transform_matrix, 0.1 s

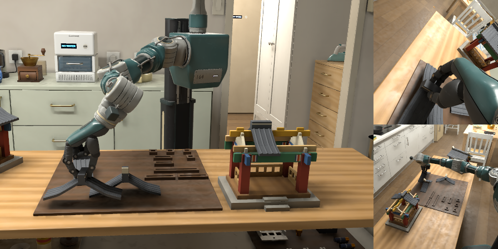R 525 -646 97, 2 0 -100, -47 -88 0, 13, tips 15 33 125, 24 61 125, 7 61 126, -10 40 61, -21 39 55. Base. Camera 1486 -949 480, -82 52 -25, 53 85 3
matrix: 0.880 -0.475 0.015 0.525 -0.475 -0.880 -0.003 -0.646 0.015 -0.005 -1.000 0.097; gripper: 0.013; thumb: 0.015 0.033 0.125; index: 0.024 0.061 0.125; middle: 0.007 0.061 0.126; ring: -0.010 0.040 0.061; little: -0.021 0.039 0.055
base: 0.000 0.000 0.000

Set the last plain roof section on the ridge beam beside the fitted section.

matrix: 0.888 -0.459 0.014 0.527 -0.459 -0.888 -0.001 -0.643 0.013 -0.005 -1.000 0.143; gripper: 0.000; thumb: 0.016 0.049 0.120; index: 0.023 0.053 0.123; middle: 0.006 0.053 0.123; ring: -0.010 0.040 0.059; little: -0.021 0.039 0.053
